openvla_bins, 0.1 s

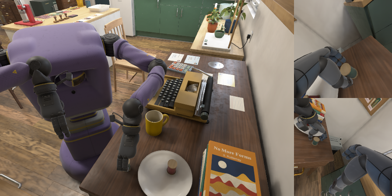R -292 90 578, 0 78 63, 41 57 -71, 83, tips 17 -11 104, 26 92 107, 7 92 107. L -79 233 619, -1 78 62, 10 -62 78, 48, tips 16 -8 106, 26 -72 107, 7 -72 107. Camera 1372, 0 -78 -62

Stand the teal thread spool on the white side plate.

128 128 128 128 128 128 255 128 128 128 128 128 128 128 128 128 128 129 129 128 128 128 151 128 128 128 128 128 128 128 128 128
